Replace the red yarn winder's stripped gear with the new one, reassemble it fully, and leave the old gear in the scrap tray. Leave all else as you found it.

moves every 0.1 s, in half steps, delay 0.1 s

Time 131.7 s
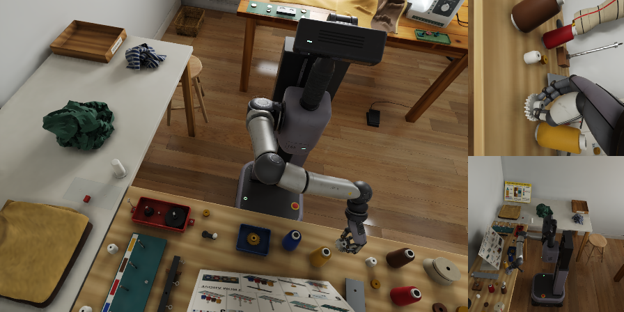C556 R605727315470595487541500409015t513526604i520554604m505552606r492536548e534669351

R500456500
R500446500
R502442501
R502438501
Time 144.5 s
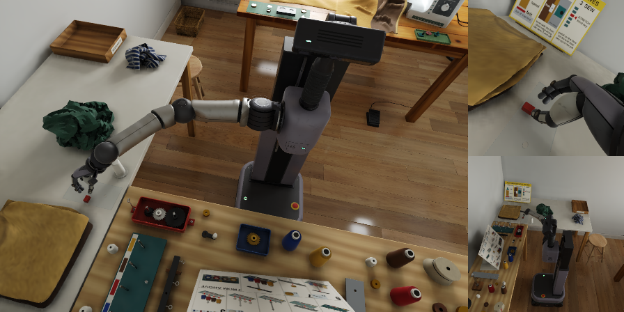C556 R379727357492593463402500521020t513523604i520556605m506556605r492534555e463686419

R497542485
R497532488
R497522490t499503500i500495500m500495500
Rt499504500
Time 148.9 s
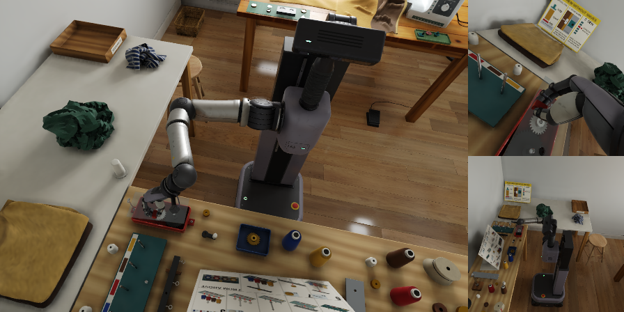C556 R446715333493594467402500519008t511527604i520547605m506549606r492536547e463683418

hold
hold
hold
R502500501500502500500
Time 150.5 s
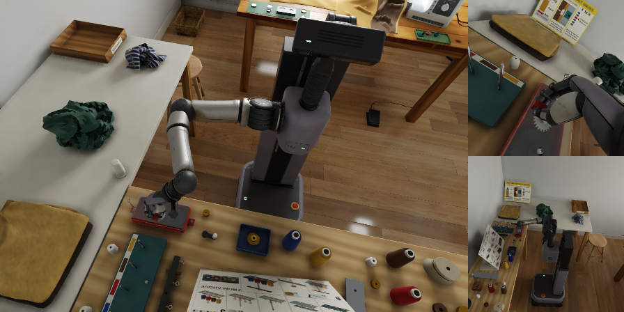C556 R445722334491594467404501527008t512527604i520548605m506549605r492536547e463684417

R503512500
R503512500
R502512501
R502512501
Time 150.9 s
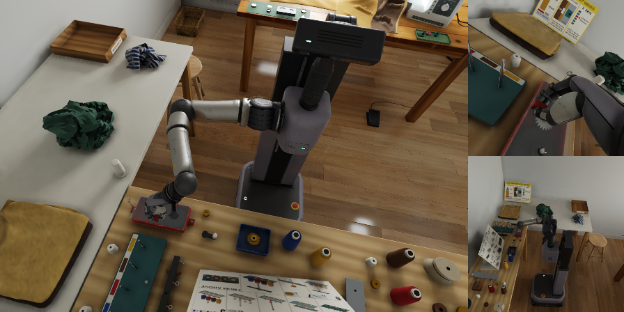C556 R445724333491594467404501527008t512527604i520548605m506549605r492536547e463684417

R502512501
R503512500i498490496m499488493
R503512500t503517494i498493497m499491495
R503508500
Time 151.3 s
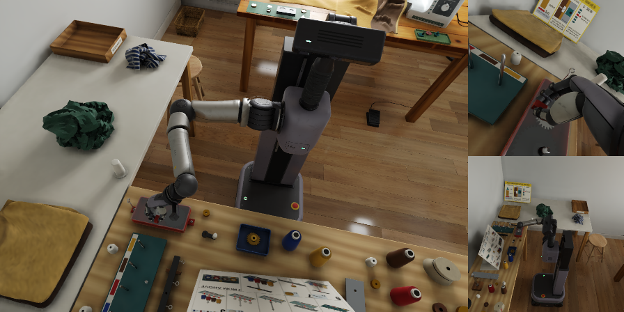C556 R445727334491594467404501527008t512527604i521548605m506548605r492536547e463685417

hold
R502504501
Rt503520493i498491497m499489495
Rt504522491i498490496m499488494
R502498501t504523491i498489496
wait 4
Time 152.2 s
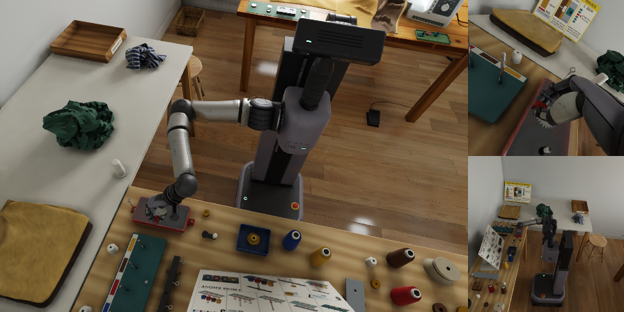C556 R445727334491594467404501527009t512527604i520548605m506549605r492536547e463685417

hold
Rt502514496i499494498m499492497
Rt500502500i500499500m500499500
Rt500499500i500501500m500501500
R501498498t500498500i500502500m500502500
R501484498t500497499i500504499m500504499
R503468500500498500500t500501500i500500499m500500499
R511454499504484501500t500495500i500508500m500507500r500499502
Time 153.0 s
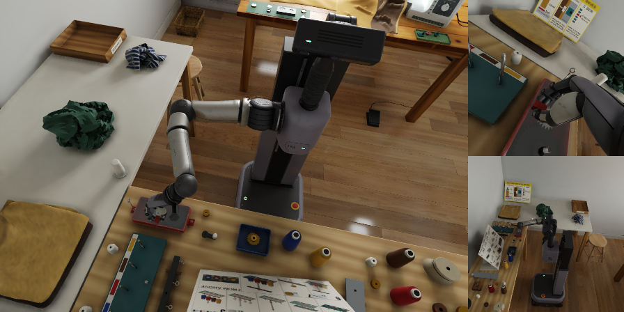C556 R445726333492594467404501527015t512524604i520551605m506552605r492536547e463685417

R522452494508470503500t501494500i500510500m500509500r500499504
R537460491512460504500r500498506
R547472488514456505500i500504500m499504500r500499505
R555484487514454505500r500499504
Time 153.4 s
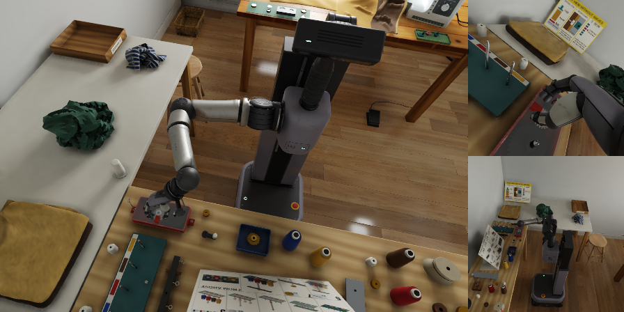C556 R449719333496595470401498510029t513519604i520560605m506560605r492534551e463684418

R559492485514454505500r500500503
R561498486514454505500
R561500486514456505500
R561504486514456505500
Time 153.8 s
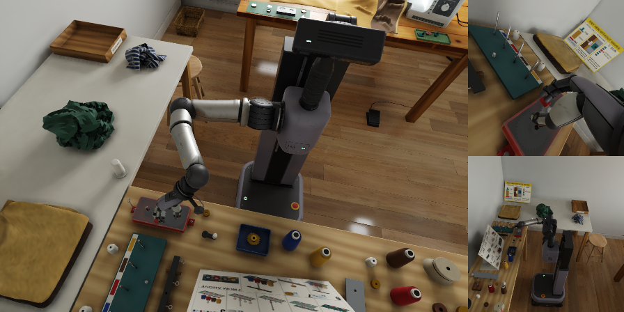C556 R459718330500597478402495482030t513518604i520561605m505561605r492534555e463684418

R559506485512454504500
R559508485512454504500
R559506485512454504500
R561508486514456505500
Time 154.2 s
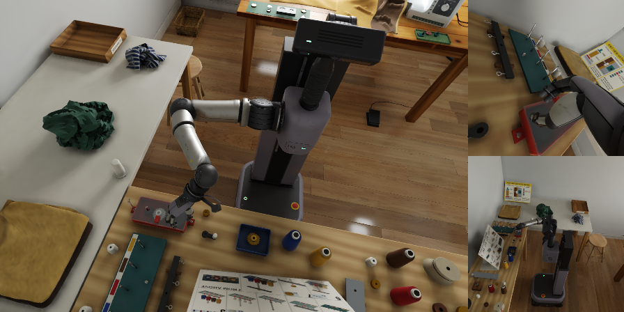C556 R469719328502599485410495456030t513518604i520561605m505561605r492534555e463683417

R562508485514456505500
R561510486514456505500
R559510485512456504500
R554514489512458504500
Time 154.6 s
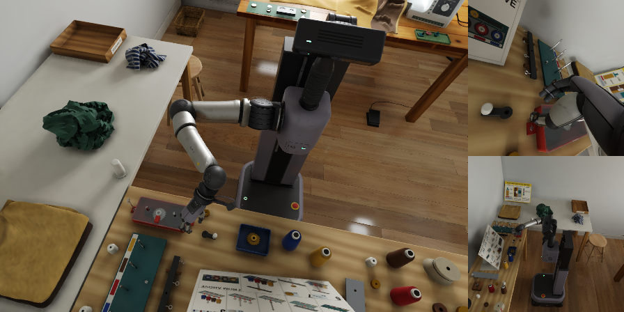C556 R480721326501600494425497433030t513518604i520561605m505561605r492534555e464681414

R546514490510464503500
R530510493509476502500
R515504497504488501500
hold
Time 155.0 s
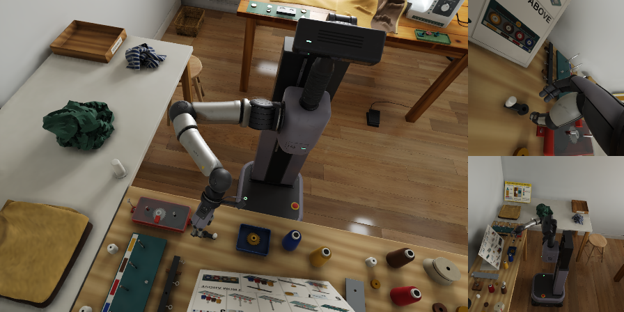C556 R487723324500600500440500420030t513518604i520561605m505561605r492534555e464680410

hold
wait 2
R501510498
R501524498
R501540498
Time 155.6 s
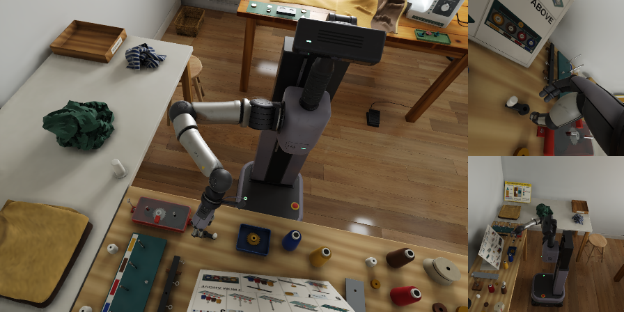C556 R487723324500600500441500420030t513518604i520561605m505561605r492534555e464680410

R503548500497500500500
R502550501
R502546501
R500534500
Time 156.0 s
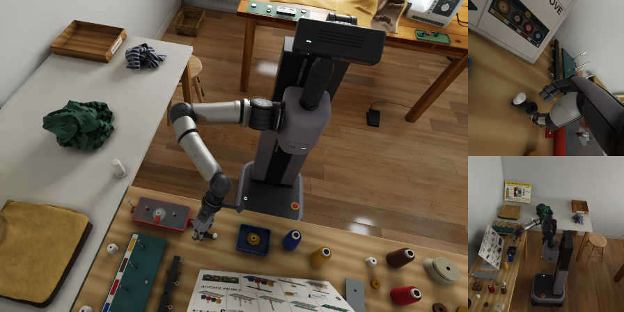C556 R487731324500600500441500420030t513518604i520561605m505561605r492534555e464681410

R503524500t500503500i500497500m500496500
R503512500500502500500t500504500i500496500
Rt500504500i500496500m500496500
Rt500504500i500496500m500496500
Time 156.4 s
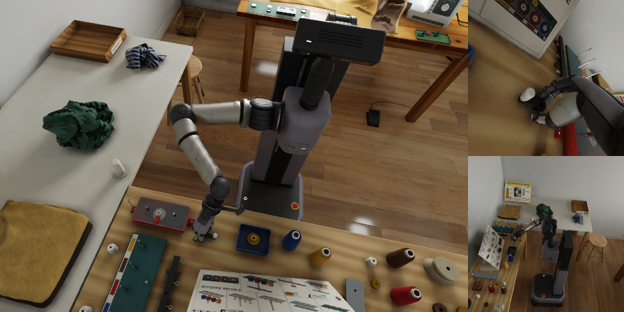C556 R487736324500600499440500420025t513520604i520558605m505558605r492534555e464682409

Ri500496500m500496500
Rt500503500i500496500m500496500
Rt500503500i500496500m500495500
Rt500499500i500495500m500501500
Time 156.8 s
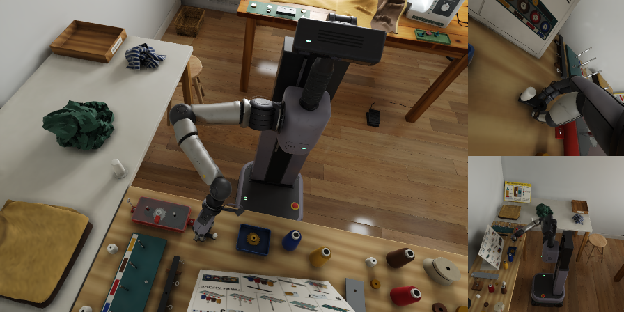C556 R487737324500600500440500420018t513523604i520554605m505554605r492534555e464682409

Ri500495500m500501500
Rt500503499i499499499m500498499
Rt501510498i499499499m500495499r500500499
Rt501511498i499499499m500495499r500500497
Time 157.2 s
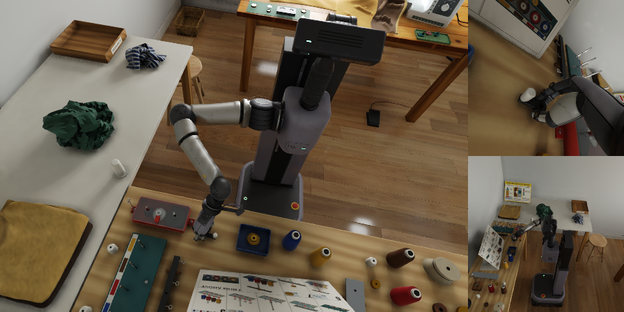C556 R487737324500600500440500420017t513522604i520550605m505554605r492534555e464682409

R500496500t500509498
R500488500t500508498i499496499m500494498
R500474500t500508498i499495499r500500498
R494460505500496497500r500500498
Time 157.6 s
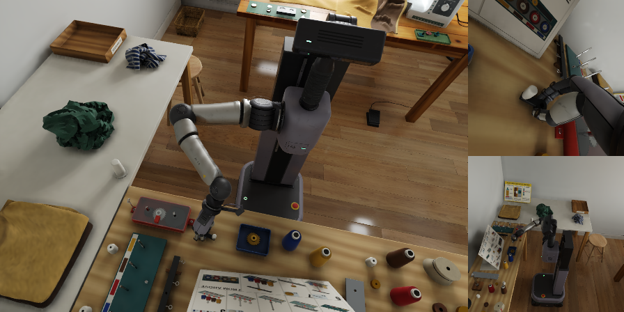C556 R487736324500600500440500420015t513525604i520552605m505553606r492534552e464682409

R481448511499492494500t500509498r500500498
R460442522499488492500r500500498
R437440532497486490500
R419442543499482489500r500501498
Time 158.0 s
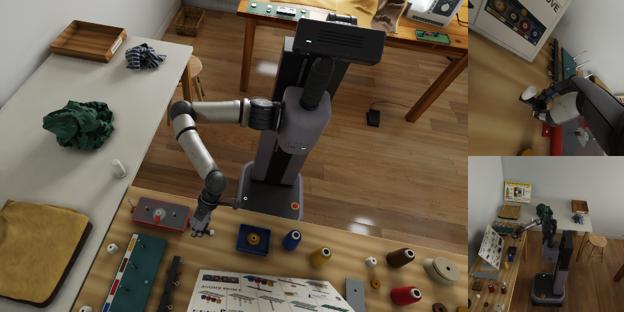C556 R484728326503600499443501418014t513525604i519551605m505553606r492534550e464682414

R409448549499482489500
R412456546499482489500t500511497i500496498m499494497
R421466540497484490500t500512496i500495498m499493497r500501499
R438478531498488493500t500514496m500492497
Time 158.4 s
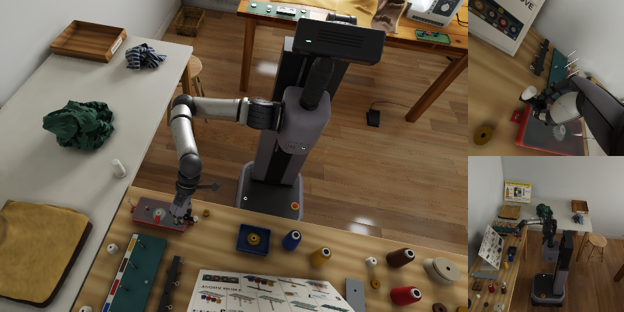C556 R469719333510599499452504412014t513525605i520551605m505553606r492535548e464689428

R454486523498490496500
R475494513t500513496
Rt500508497i499497499m499494497r499501499
Rm499494497
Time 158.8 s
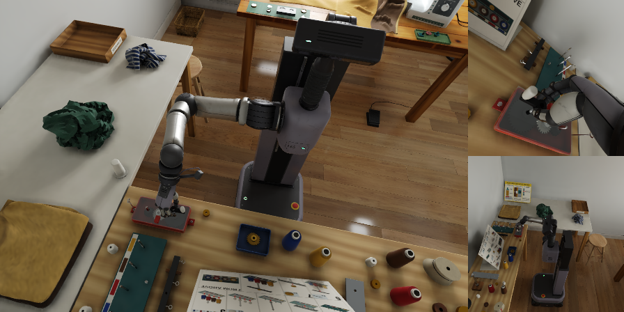C556 R460716338514599498458504409014t513525604i520550605m506553606r492536547e465692432

hold
Rt500509498
hold
R503504500500498500500
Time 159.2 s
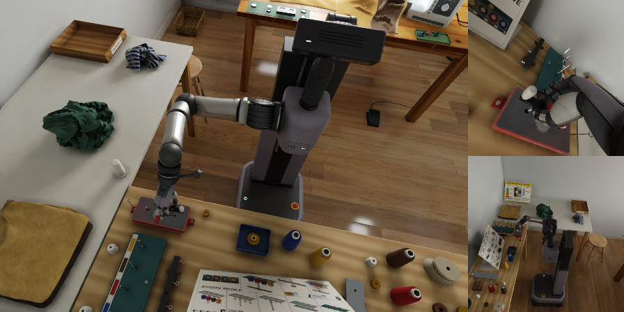C556 R459716338514599498458504409014t513525604i520550605m505552605r491537547e465692433

R503508500500494500500
R503512500497492500500e501498508
R503512500497490500500
R503512500496490502500
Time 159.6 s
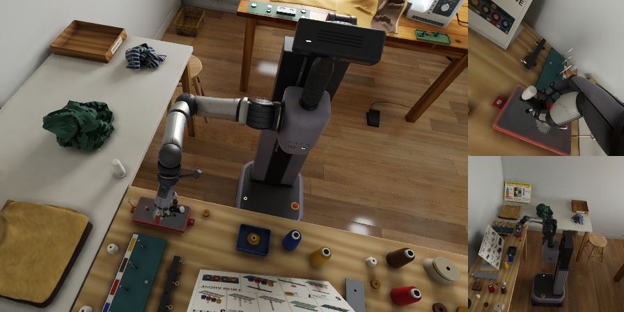C556 R460718338514599498460504408014t513524604i520550605m505552605r491537547e465692433

R501512498496490502500
R501512498497490500500
R501512498499490502500
R503512500
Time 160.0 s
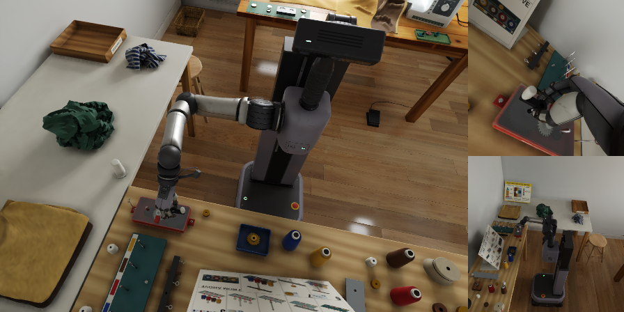C556 R460720338513599497466501406014t513524604i520550605m505552605r491537547e465693434

R503512500
R503514500
R503514500
R503514500
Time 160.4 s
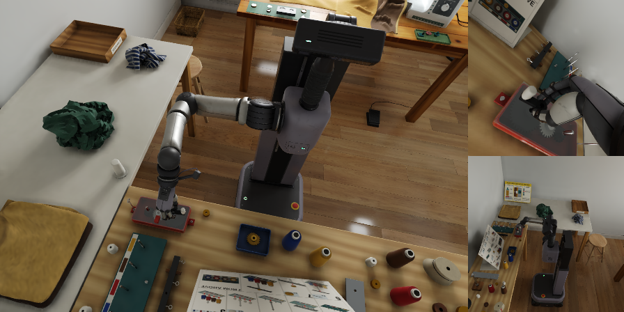C556 R460722338512599497469501405014t513524604i520550605m505552605r491537547e465693435

R502512501
R500512500
R501512498
R501512498
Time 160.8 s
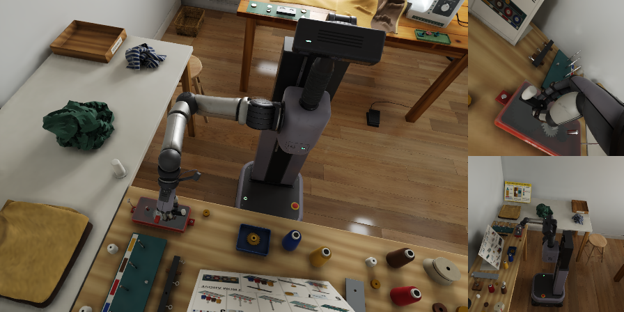C556 R460725338513599497469501405014t513524604i520550605m505552605r491537547e465693435

R503514500
R502514501
R502512501
R501508498
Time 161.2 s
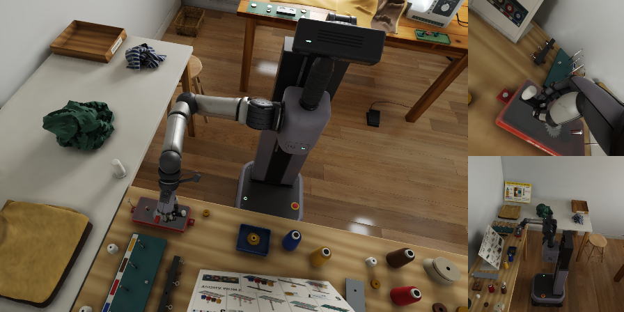C556 R460728338513599497469501405014t513524604i520550605m505552605r491537547e465693436

Rt500510497
R501500498500500500500t500512496m500494498
Rt500514496i499496499
hold
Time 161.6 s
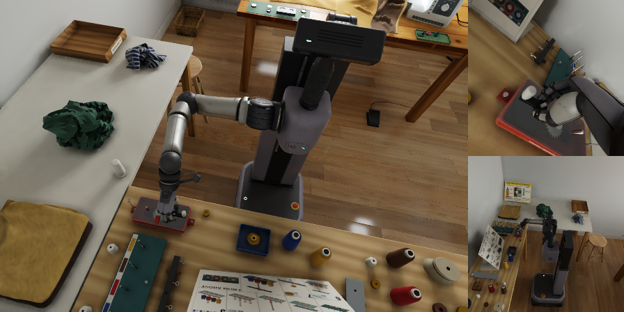C556 R460728338512599497469501405014t513524604i520550605m505552604r491537547e465693436

Rt500513496
hold
hold
R502500501t500512497
Rt500506498i500498499m500497499
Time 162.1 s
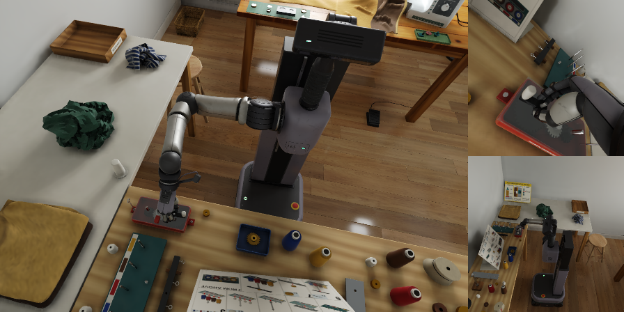C556 R460728338512599496469501405014t513525604i520550605m505552605r491537547e465694436

Rt500499500i500501500m499500500
Rt500498500i500502500m500501500
R501498498t500497500i500503500m500503500
R501488498t500497500i500504500m500504500
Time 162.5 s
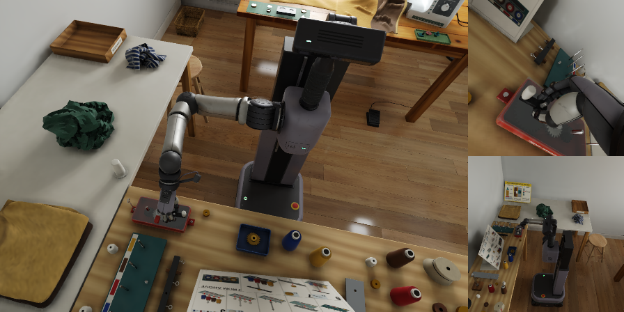C556 R460728338512599496469501405016t513523604i520552605m504553605r491537547e466694436

R503476500t500495500i500508500m500507500r500499502
R503464500m501506500r500499504
R503456500r500499505
R501450498r500499505
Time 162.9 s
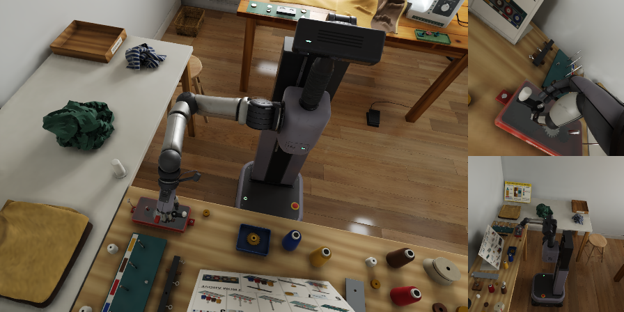C556 R460725338512599497469501405028t513519604i520559605m505559605r491536548e465693435

R501448498r501499504
R503446500r501499503
R504444501t500499500i500502500m500501500r500499502
R513452503502494501500
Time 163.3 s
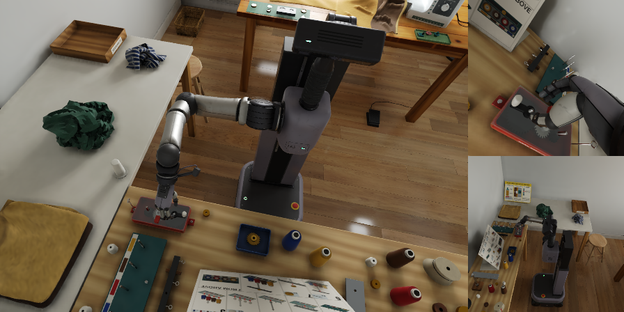C556 R460716338512599497469501405030t513518604i520560605m505561605r492534554e465692434

R525462504500488503500r500500501
R544486509501480506500
R563508513501476508500
R581532517501470511500
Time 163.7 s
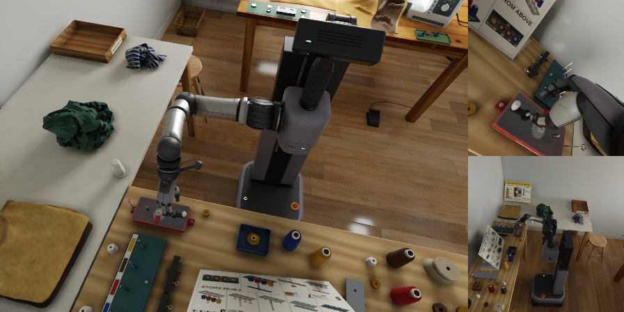C556 R463710338511599497474500403032t513517604i520562605m506562605r492534555e465691433

R589546518501466511500
R589552518501464511500
R581550517500468510500
R565542515501474508500
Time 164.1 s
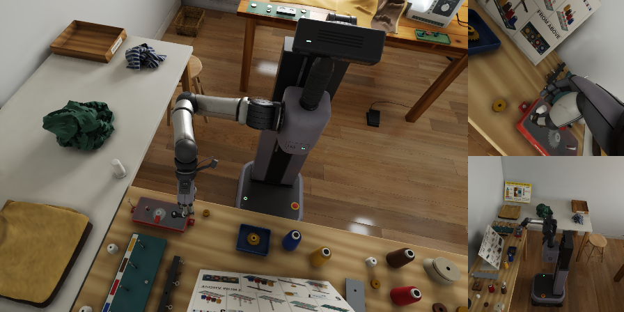C556 R477716342505600500493500400032t513517604i520562605m506562605r492534555e465693436

R547534511501480506500
R526520505
hold
R506502499
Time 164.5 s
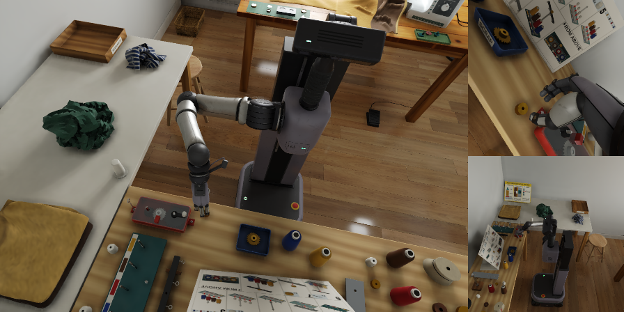C556 R486723344500600500506500400032t513517604i520562605m506562605r492534555e466695437

R503500500
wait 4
R500500500
hold
hold
hold
R501510498
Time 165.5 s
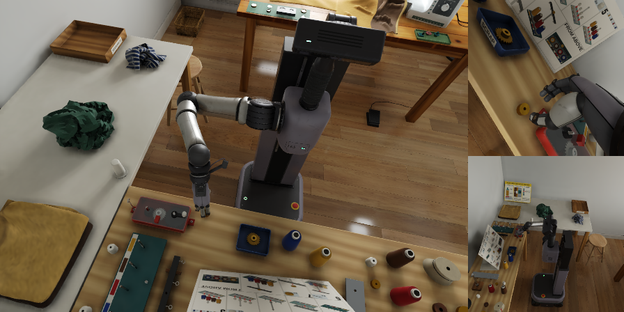C556 R486723344500600500507500400032t513517604i520562605m506562605r492534555e466695438

R503524500
R503540500
R503548500
R503552500499500502500
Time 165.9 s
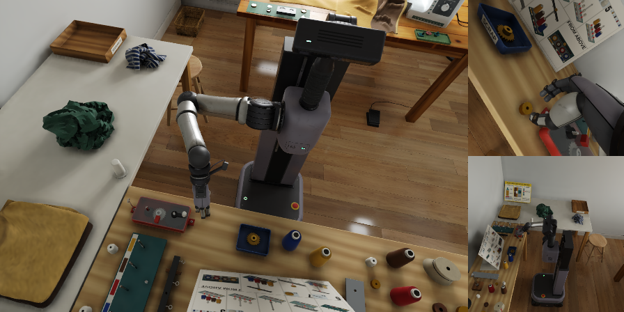C556 R486727344500600500507500400032t513517604i520562605m506562605r492534555e466695438

R503548500
R506536499
R504524501t500504500i500497500m500497500
R503512500t500505500i500496500m500496500
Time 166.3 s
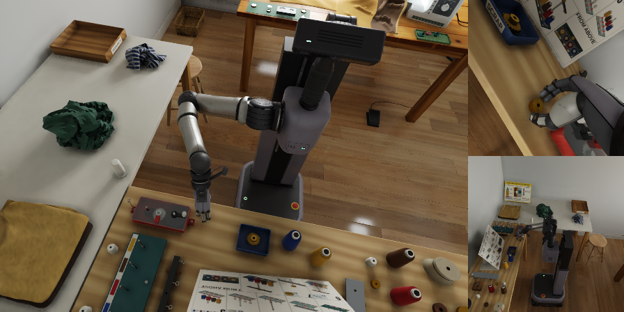C556 R486735344500600500507500400032t513517604i520562605m506562605r492534555e467695439

Ri500496500
Rt500504500i500496500m500496500
Rt500503500i500496500m500496500
Rt500503500i500496500
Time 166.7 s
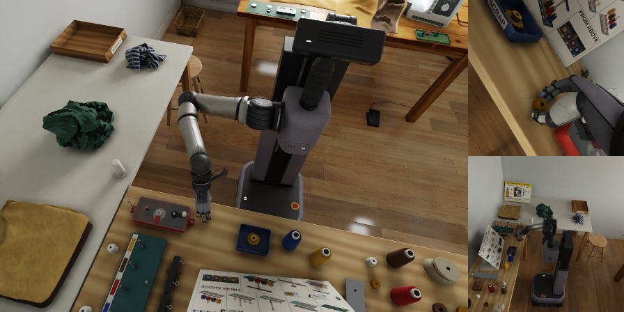C556 R487737344500600500507500400023t513522604i520558605m505557605r492534555e467695439

Rt500501500i500496500m500496500
Rt500502500i500499500m499500500
Rt500507498i500498499m500498499r500500499
Rt501513496i499496498m500496498r500500497
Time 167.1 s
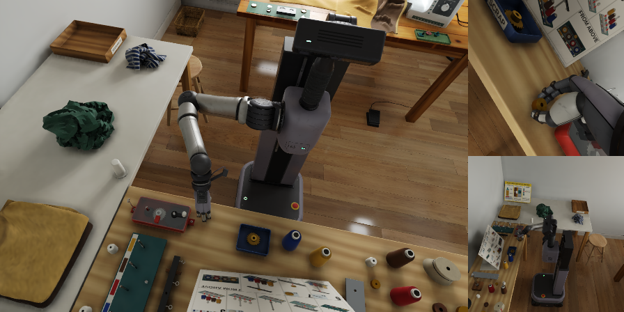C556 R487737344500600500507500400020t513522605i520555605m505555605r492534555e467695439

Rt501514496i499494498m500495498
Ri499493498m500494498
Rr500500498
R501488498r500500498
R501474498r500500498
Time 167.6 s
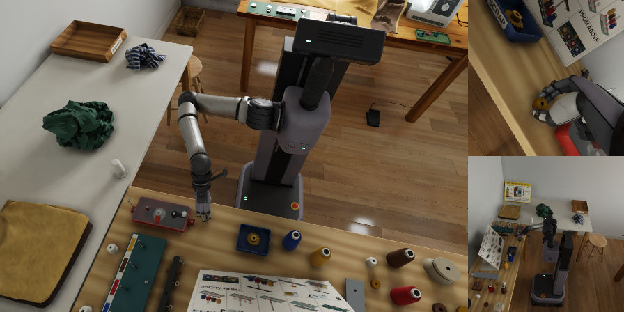C556 R487737344500600500507500400017t513525604i520555605m505554605r492534552e467695439

R497458498500492500500
R490446497500486500500r500500498
R472434494500478500500
R456424491500472500500
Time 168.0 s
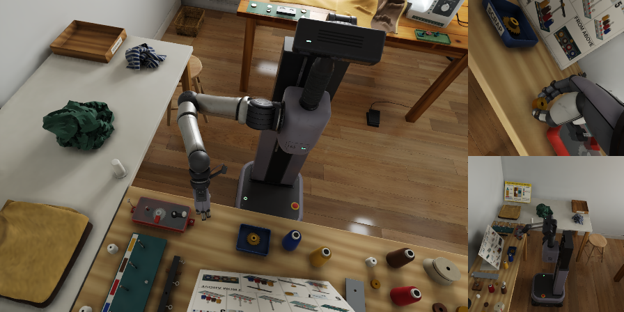C556 R486731343500600500510500401017t513525604i520555605m506554605r492534550e466695439

R443416489500466500500r500501498
R433410486500462500500
R428412485500460500500
R427416484500462500500
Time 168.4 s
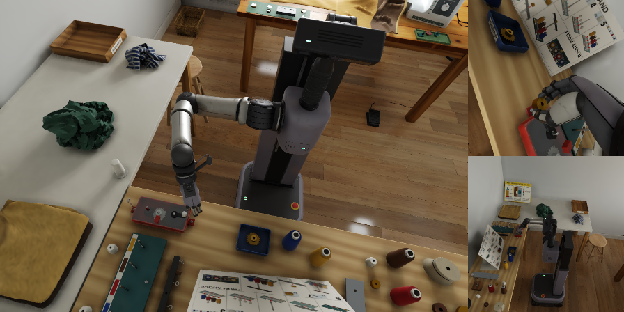C556 R477718342500600500529500404017t513525604i520555605m506554605r492535548e465693435

R433430486499466502500r500501499
R440444486499472502500
R453470489500478503500
R463496492502482501500
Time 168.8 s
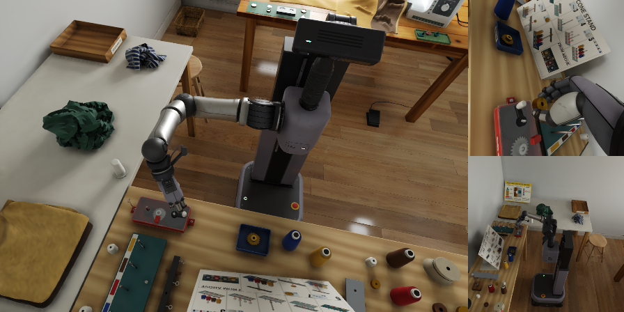C556 R464705339500600500548499412017t513525604i520555605m506554605r492536547e464687426

R478526496
R491548498
R500556500
R503554500499500502500
